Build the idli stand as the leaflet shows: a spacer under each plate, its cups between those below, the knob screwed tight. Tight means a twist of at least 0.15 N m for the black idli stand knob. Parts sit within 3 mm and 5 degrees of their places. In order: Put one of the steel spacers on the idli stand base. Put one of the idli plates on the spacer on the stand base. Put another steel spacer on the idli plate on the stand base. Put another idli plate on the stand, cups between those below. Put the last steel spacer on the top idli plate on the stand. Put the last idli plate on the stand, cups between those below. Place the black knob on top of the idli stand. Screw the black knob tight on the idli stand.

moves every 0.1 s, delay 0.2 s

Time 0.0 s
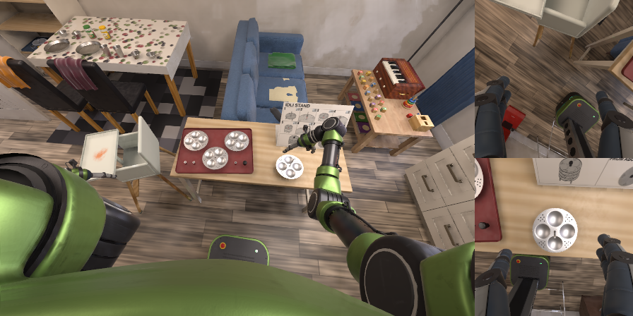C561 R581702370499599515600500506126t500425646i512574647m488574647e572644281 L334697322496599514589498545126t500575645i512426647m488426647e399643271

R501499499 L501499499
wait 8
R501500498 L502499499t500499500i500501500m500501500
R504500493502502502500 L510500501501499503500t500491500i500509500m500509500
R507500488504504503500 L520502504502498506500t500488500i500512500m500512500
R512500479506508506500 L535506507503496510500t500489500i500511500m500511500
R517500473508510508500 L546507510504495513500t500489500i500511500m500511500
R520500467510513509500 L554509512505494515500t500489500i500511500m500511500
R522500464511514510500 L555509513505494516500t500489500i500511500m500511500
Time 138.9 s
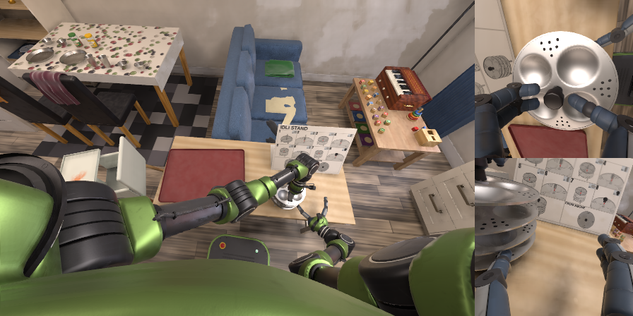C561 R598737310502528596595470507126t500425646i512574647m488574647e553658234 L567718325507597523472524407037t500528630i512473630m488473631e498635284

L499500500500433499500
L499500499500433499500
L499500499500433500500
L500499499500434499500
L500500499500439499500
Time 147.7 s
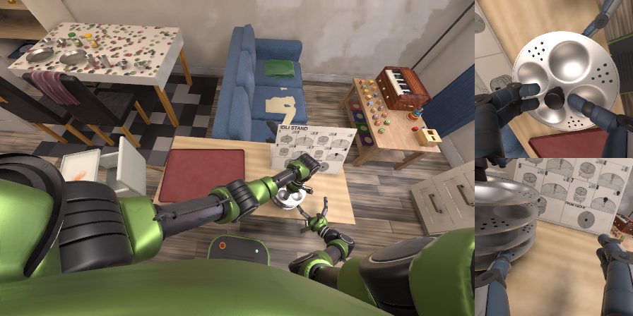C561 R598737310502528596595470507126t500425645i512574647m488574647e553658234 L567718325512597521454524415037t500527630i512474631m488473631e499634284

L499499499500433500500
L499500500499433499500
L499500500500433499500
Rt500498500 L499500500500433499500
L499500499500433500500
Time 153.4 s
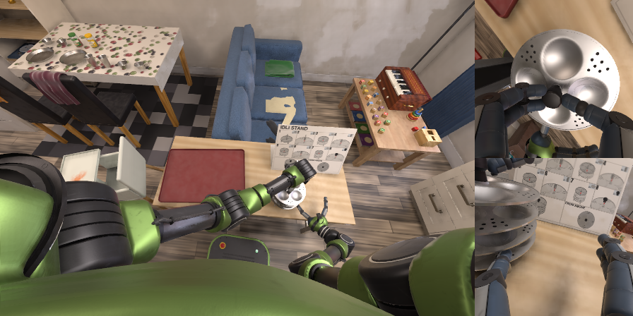C561 R598737310502528596595470507126t500425645i512574647m488574647e553658234 L567719324482597484571524566018t500518628i512482630m488482630e492641279

Lt500493497i500506497m500506497
Lt500501500i500501500m500501500
Lt500502500i500499500m500499500
L499500499t500503500i500497500m500497500
Lt500503500i500496500m500496500
Lt500507500i500492500m500492500
Lt500508500i500494500
Lt500505501
Lm500498500
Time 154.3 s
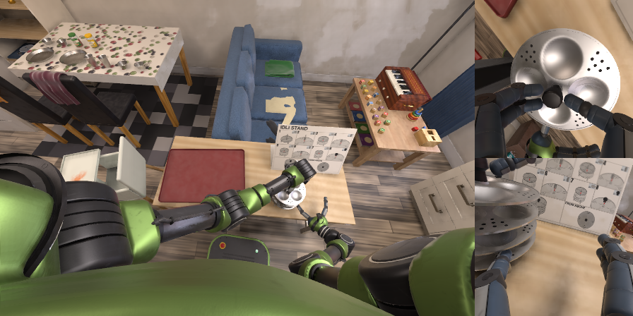C561 R598737310502528596595470507126t500425645i512574647m488574647e553658234 L567719324482597484571524566027t500522629i512478630m488478631e492642278

hold
R498501499 L499499500500495499500
R498497498 L499499500500486499500
R500495493 L498499500500474500500
R502495485 L498499499500462500500
R505496478500499497500t500509500i500492500m500492500 L498499499500451500500
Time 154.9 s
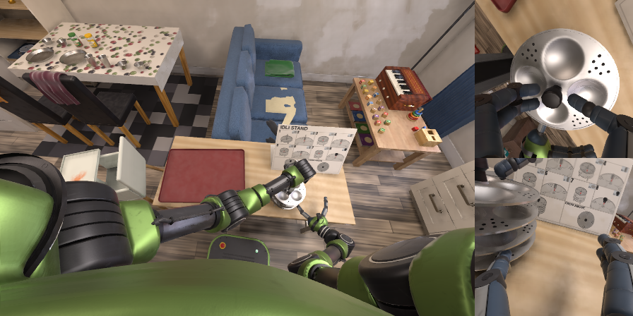C561 R598736310502529596595469507126t500425645i512574647m488574647e552658234 L567719324483597483567524570037t500527630i512474630m488473631e492642278

R505497475502498497500t500514501i500488500m500488500 L498499499500442500500
R504497480503495495500t500513501i500489500m500489500 L499499499501436501500
R503496489505492492500t500512500i500490499m500490499 L499499500501434501500
R502496497506491491500t500512500i500489500m500489500 L500499500501433501500
R500496501506491492500t500511500i500489500m500489500 L499499500500433500500
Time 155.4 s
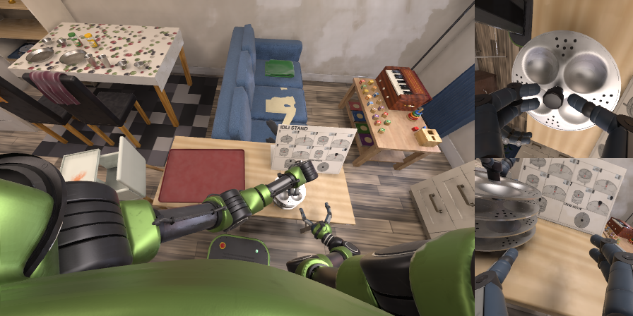C561 R600735301500527596593464510109t500436646i512562647m488562647e551658234 L567719324502597475492525597037t500527630i512474630m488473631e493641278

R498497502505492493500t500511500i500488500m500488500 L499499500500433500500
R498497503505493493500t500511500i500489500m500489500 L498499499500433500500
R498497504505492492500t500511500i500489500m500489500 L498499499500433501500
R498496505507491491500t500511500i500488500m500488500 L499498499500433501500
R498495507508488489500t500512500i500488500m500488500 L499499499500433501500
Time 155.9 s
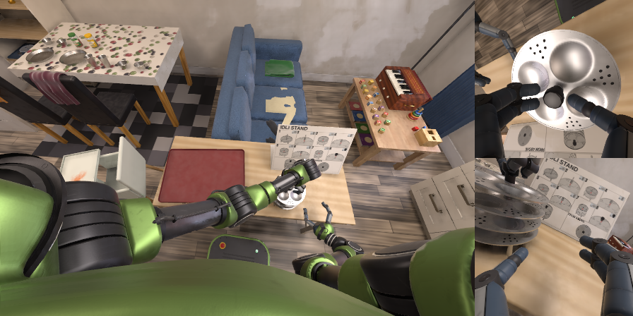C561 R599733302491519598586452517075t500453646i512545647m488545647e555658235 L567719324522597489413525543037t500527630i512474630m488473631e497637280

R499495508509487488500t500512500i500488500m500488500 L499499499500434500500
R499495508508487488500t500512500i500488500m500488500 L498499499500434500500
R498495506508488489500t500512500i500488500m500488500 L498500499499433500500
R498496505506490491500t500513500i500487500m500487500 L498500499499433500500
R498496504505492492500t500504499i500497499m500497499 L498499499499433500500
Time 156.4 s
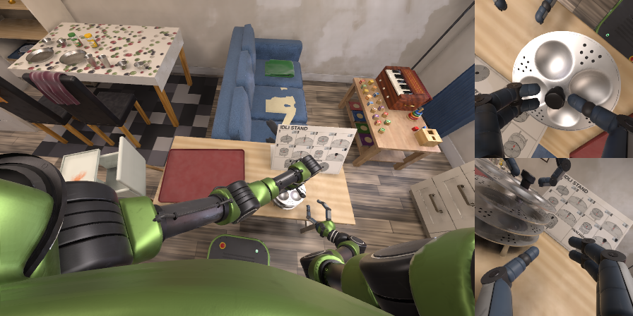C561 R599731305476510596573436525041t500470646i512529647m488529647e561658237 L567719324521597513418525449037t500527630i512474630m488473631e499634283

R498497504505493493500t500512496i500490497m500490497 L498499499499433500500
R498496504506493492500t500503499i500498499m500498499 L499499499500433500500
R499495506507491491500t500512497i500491498m500491498 L499499499500436500500
R499494507508488489500t500499502i500500501m500500501 L499499499500442500500
R498494508508487488500t500504499i500497499m500497499 L498499499500452499500
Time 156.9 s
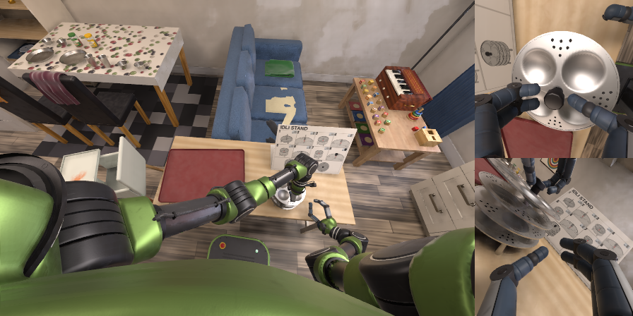C561 R598730307465505593561425527017t500483644i512517645m488517645e566658239 L567719324499597524501524403037t500527630i512474630m488473631e497636283

R498495508509487487500t500510495i500491497m500491497 L499499499500463499500
R498495507508488489500t500497501i500501501m500501501 L499499499500475499500
R499495505506491491500
R498496504505492493500 L498500499500495500500
R498497504505493493500
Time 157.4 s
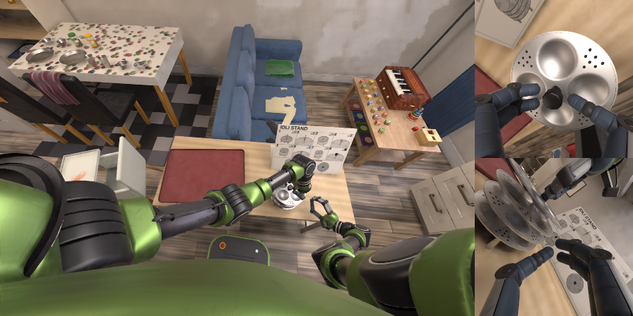C561 R597728310449501586543414526003t500491641i512511644m488511644e572657242 L567718324486597520556524420037t500527630i512474630m488473631e494639282

R499496505505492492500
R498495506507490490500
R498494508508488488500
R498493509509486487500
R498493510510486486500
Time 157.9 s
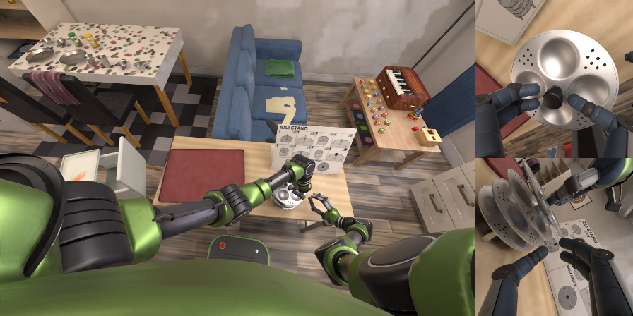C561 R597726313437501578527406523016t500483645i512516646m488516646e574656244 L566719324485597519559524423037t500527630i512474630m488473631e494639282

R498493509510485486500
R497493509510486487500
R498493508509487488500
R497494507508489490500
R498495505506492492500
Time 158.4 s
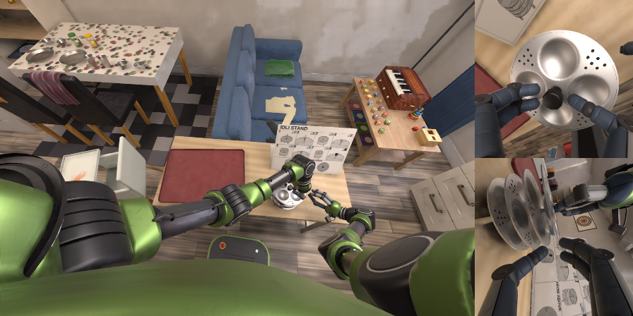C561 R596724317422505563503401512016t500483645i512516646m488516646e577655248 L566719324485597519559524423037t500527630i512474630m488473631e494639281

R498497503504495494500
hold
hold
hold
R495499500
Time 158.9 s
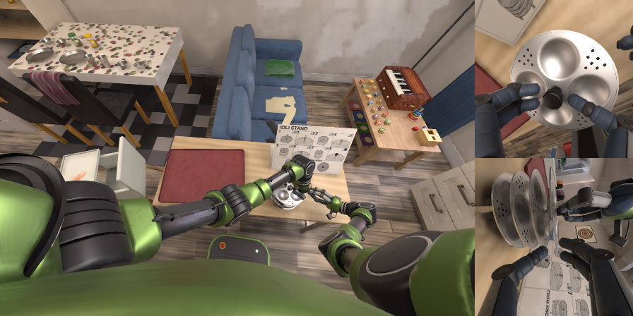C561 R595723319417509556492400504016t500483645i512516646m488516646e578654249 L566719324485597519559524423037t500527630i512474630m488473631e494639281

R491499502 L498499499
R487499503 L498498499501500499500
R487498503499500500500
R487498503
R487499503
R487500503 L499500499
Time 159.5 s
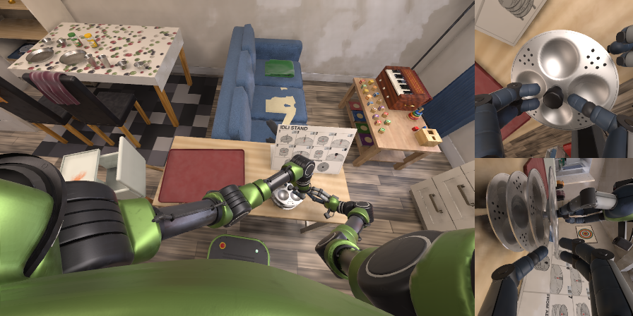C561 R592723320417509556492400505016t500483645i512516646m488516646e575655248 L566718324486597520559524423037t500527630i512474630m488473631e493640281

R488499503
hold
R495499500
hold
Rt500503500i500497500m500497500 Lt500496500i500504500m500504500
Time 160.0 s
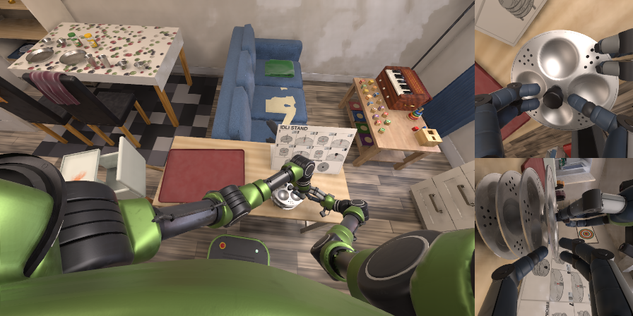C561 R587723322417509556492400505016t500483645i512516646m488516646e572656247 L566719324486597520559524423037t500527630i512474630m488473631e493639281

Rt500504500i500496500m500496500 Lt500495500i500505500m500505500
Lt500495500m500505500
Rt500504500i500496500m500496500 Lt500495500i500505500m500505500
Rt500504500i500496500m500496500 Lt500495500i500505500m500505500
Ri500496500m500496500 Lt500497500i500505500m500505500
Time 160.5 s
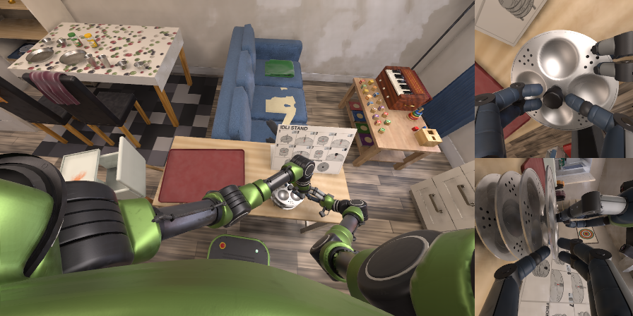C561 R587723322417509556492400505011t500486645i512514646m488514646e571656247 L566719324486597520559524423030t500524630i512477630m488477631e493639281

Rt500504500i500496500m500496500 Lt500501500i500505500m500505500
Rt500504500i500496500m500496500 Li500505500m500501500
Rt500502500i500496500m500496500 Lt500496498i500501499m500502499
Rt500503499i500497499m500497499 Lt500488494i500504497m500506496
R499499499t500511494i500491496m500491496 Lt500484491i500507495m500509495
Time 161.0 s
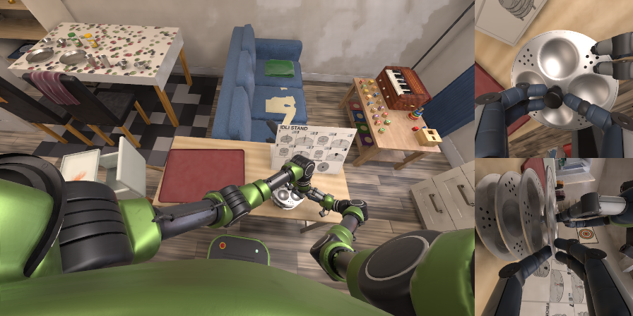C561 R587723322417509556492400505001t500491645i512508647m488508647e571656247 L566718324486597520559524423022t500522630i512483631m488482631e493640281

Rt500519489i500485492m500485492 Lt500488494i500506497m500507497
Rt500521487i500484491m500484491 Lt500489494i500508496m500508496
Rt500520488i500483491m500483491 Lt500489494
Rt500520489m500484492 Lt500488494m500509496
Lt500486492i500510495m500510495
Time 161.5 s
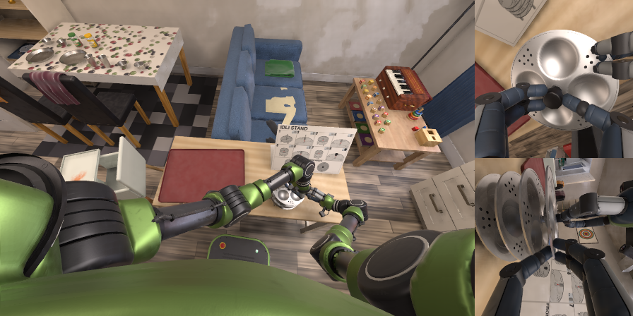C561 R587723322417509556493400505000t500493644i512507646m488507646e571656247 L566719324486597520559524423019t500519629i512483630m488483630e493639281

R500499499500500500500 Lm500511495
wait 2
R499499499 L499499500500502500500
L498499499500510500500t500484491i500512494m500512494
L498500499500520500500
L498500499500533500500
L498500500499543500500
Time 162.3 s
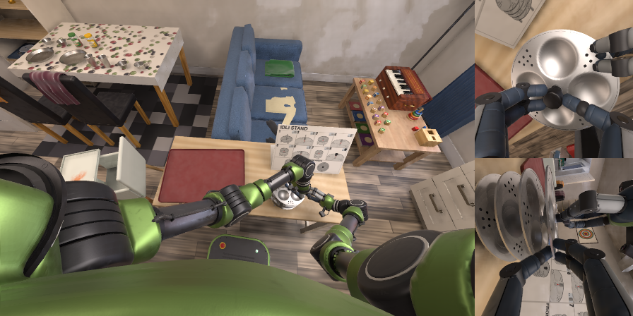C561 R587723322417509556493400505000t500493644i512507646m488507646e572656247 L566719324487597521554525419018t500519629i512483630m488483630e493639281

L498500500499552500500
L498500500499557500500
L498500499499561500500
L498500499500562500500
L498500499500562501500
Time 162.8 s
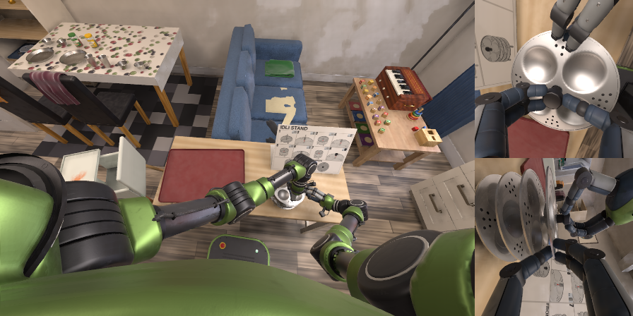C561 R587723322417509556493400505000t500493644i512507646m488507646e572656247 L567719325501597525497525403018t500518628i512483630m488483630e496637283

L498500499500562501500
L498500499500562501500
L498499499500562501500
L498499499500557501500
L498499499500551501500
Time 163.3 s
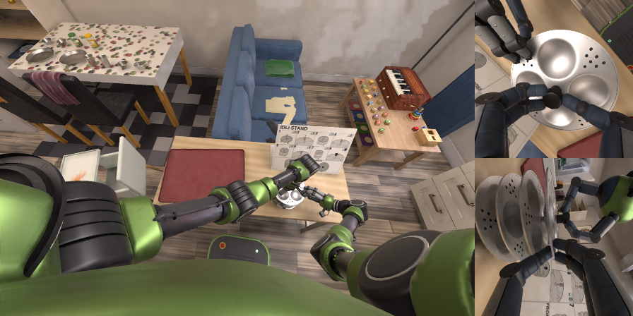C561 R587723322417509556493400505000t500493644i512507646m488507646e572656247 L567719324522597512415525453018t500518628i512483630m488483630e499635283

L498499499500544501500
L499499499500540501500
L499500498500537501500t500485492i500513493m500513493
L499500498500535500500
L499500498501533500500
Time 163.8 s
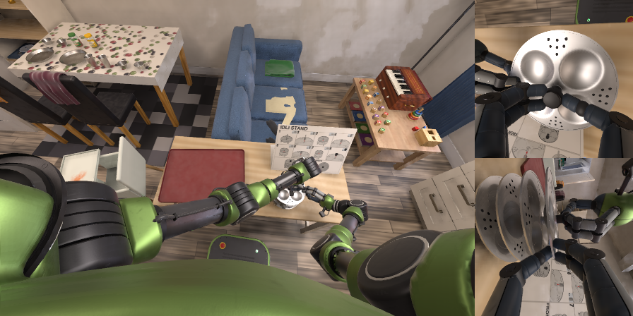C561 R587723321417509556493400505000t500493644i512507646m488507646e572656247 L567719324523597494405524521018t500518628i512483630m488483630e499635282

L499500498501532500500
L499500498501531500500
L499500498500530500500
L498500498500526500500
L498500498500522500500
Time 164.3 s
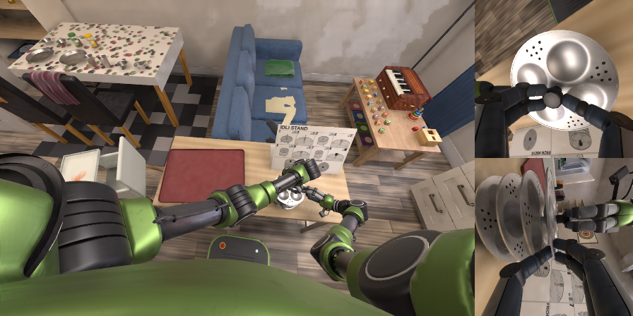C561 R587723321417509556493400505000t500493644i512507646m488507646e572656247 L567719324518597484426524563018t500518628i512483630m488483630e497637280

L498500498500515500500i500514492
hold
L498500497
hold
hold
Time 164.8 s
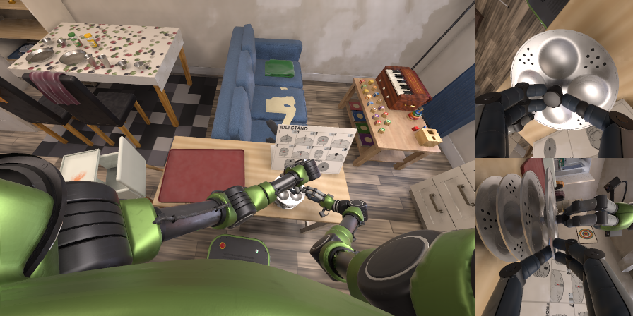C561 R587723321417509556493400505000t500493644i512507646m488507646e571656247 L567719324513597480443524579018t500518628i512482631m488484630e497637280

L498500497500507499500t500486493i500515491
L498500497500513499500
L498500497500520500500
L498500497500522500500
L498500497500521500500
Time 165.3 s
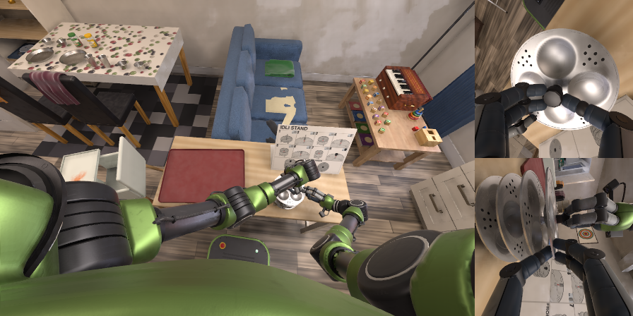C561 R587723321417509556493400505000t500493644i512507646m488507646e571656247 L567719324512597479451524584017t500518628i512482631m488484630e496638279

L497500497500517500500
L497500497500511500500
Lt500487494i500516490m500509494
hold
L496500498499501499500
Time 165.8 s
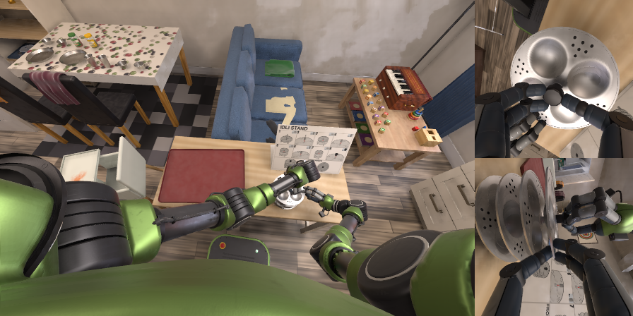C561 R586723321417509555493400505000t500493644i512507646m488507646e571656247 L567719324506597477473523593016t500517628i512482631m488487630e495639279

Rt500519490m500483492
hold
Rt500514493i500487494m500487494 Lt500490496i500513492m500506496
Rt500505498i500495498m500496498 Lt500497499i500505498m500502499
Rt500499500i500501500m500501500 Lt500501500i500499500m500499500
Rt500498500i500502500m500502500 Lt500502500i500498500m500498500
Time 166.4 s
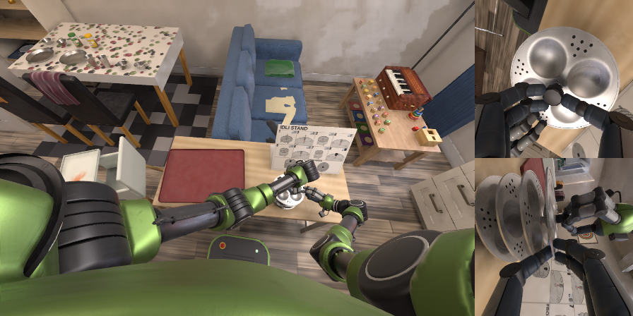C561 R586723321417509555493400505000t500493644i512507646m488507646e571656247 L567719324506597477474524594016t500517628i512482631m488487630e495639279

Rt500497500i500503500m500503500 Lt500503500i500497500m500496500
Rt500497500i500504500m500504500 Lt500504500i500496500m500495500
Rt500492500i500508500m500507500 L499500498t500511501i500492500m500486500
Rt500493500m500507500 Lt500512501i500494499m500487500
Lt500506501m500491500
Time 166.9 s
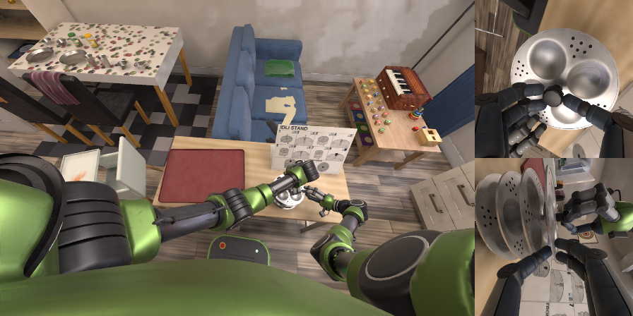C561 R587723322417509556493400505003t500489645i512509646m488509646e571656247 L566719324506597477475524594022t500520628i512479631m488484630e494639278

Rt500498501 L499499499m500497500
R500499499 L499498499
R504499497t500498501 L499494499502500498500t500499500m500501500
R509499496t500493501i500505501m500505501 L498488499503500495500t500504501i500495501m500496501
R514499494t500485500i500513500m500513500 L496483497505500492500t500513512i500487512m500487512
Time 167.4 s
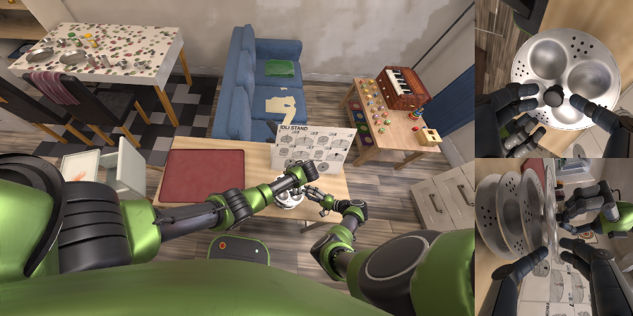C561 R587723322417509556493400505017t500483645i512517646m488517646e572656247 L566719324506597476474524594041t500530629i512472630m488471630e495639278

R517499493t500479500i500521500m500521500 L493479496506500490500t500517515i500481516m500481516
R523499491t500481500i500520500m500520500 L483477490508500488500t500519513i500478513m500478513
R529499489i500514500 L473476483509500486500
R535499487 L462475476510500484500t500509503
R536499486 L456474472510500482500t500505501
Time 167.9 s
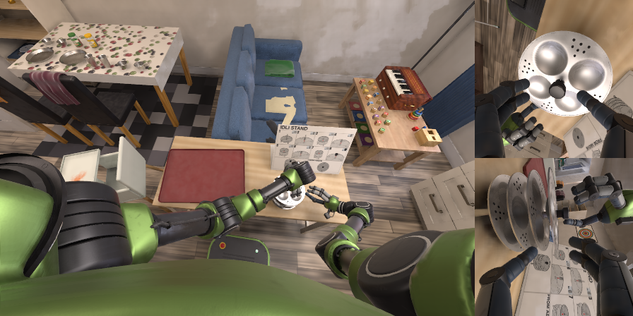C561 R593723319417509556493400505053t500463646i512534647m488534647e576655249 L565712323517597484477520595076t500546643i512453645m488453645e484647272

R530498488 L456475473510500483500
R522498491 L460478476509500484500
R512499495 L469482481507500488500
L477487486505500491500
L487493492
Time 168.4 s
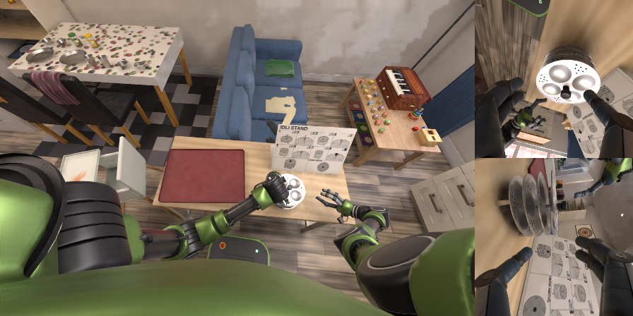C561 R608723315417509556493400505065t500458646i512540647m488540647e590650253 L549701313541591499481510598092t500555646i512446646m488446646e454658255

L494497496
hold
hold
hold
hold
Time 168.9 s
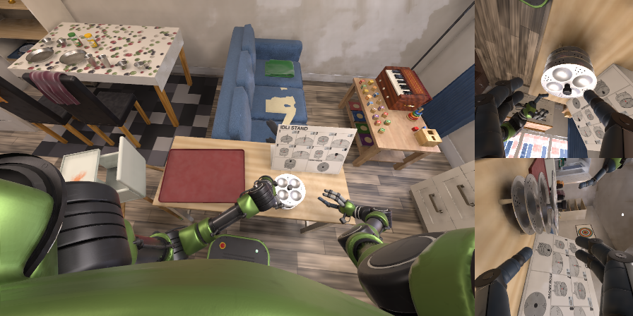C561 R610723314417509556493400505065t500458646i512541647m488540647e592649253 L543697310548588503481507598092t500555646i512446646m488446646e444658250

hold
L498500499
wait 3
R498498499
hold
hold
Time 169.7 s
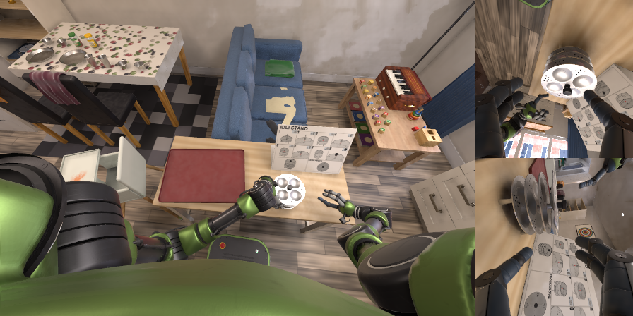C561 R609723314417509556493400505065t500458646i512541647m488540647e592649253 L543698310548588503481507598092t500555646i512446646m488446646e444658250

hold
hold
hold
hold
hold
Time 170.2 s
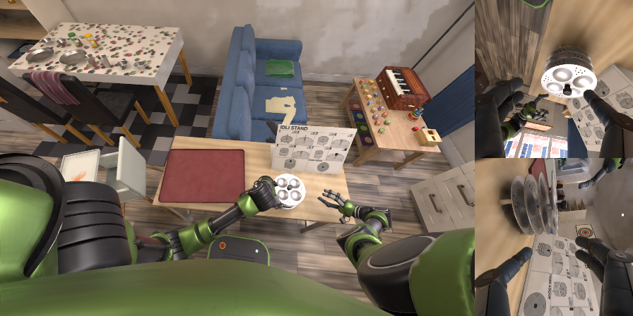C561 R609722314417509556493400505065t500458646i512541647m488540647e591649253 L543698310548588503481507598092t500555646i512446646m488446646e444658250

hold
hold
hold
hold
hold
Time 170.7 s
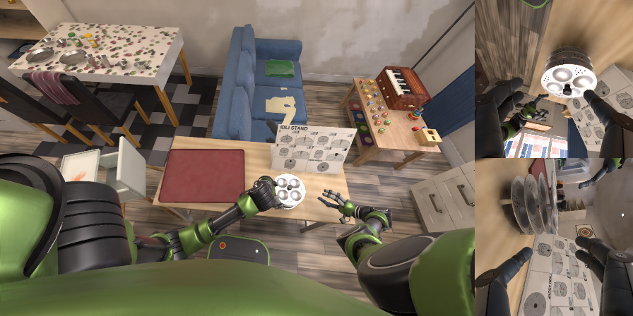C561 R609722314417509556493400505065t500458646i512541647m488540647e591649253 L543698310548588503481507598092t500555646i512446646m488446646e444658250

done
